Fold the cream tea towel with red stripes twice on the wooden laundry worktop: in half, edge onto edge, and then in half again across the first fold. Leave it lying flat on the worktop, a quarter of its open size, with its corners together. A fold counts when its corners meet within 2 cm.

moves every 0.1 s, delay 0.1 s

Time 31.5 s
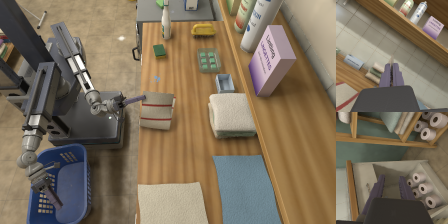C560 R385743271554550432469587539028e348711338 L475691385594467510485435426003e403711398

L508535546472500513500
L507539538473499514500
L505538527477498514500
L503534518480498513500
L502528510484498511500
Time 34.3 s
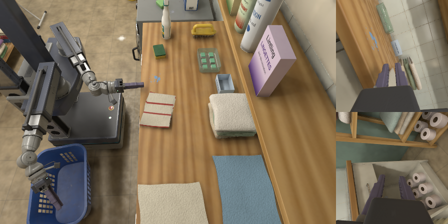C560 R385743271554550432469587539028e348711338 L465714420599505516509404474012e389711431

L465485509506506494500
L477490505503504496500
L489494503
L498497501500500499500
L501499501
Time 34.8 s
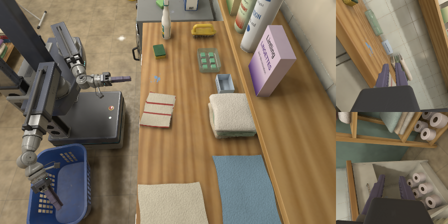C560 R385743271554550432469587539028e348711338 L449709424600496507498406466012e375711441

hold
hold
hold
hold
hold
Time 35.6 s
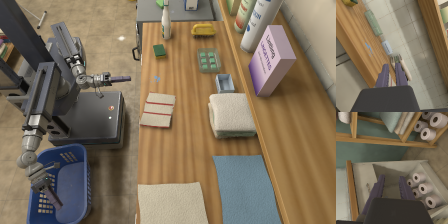C560 R385743271554550432469586539028e348711338 L449708424600495508498406466012e375711441

done
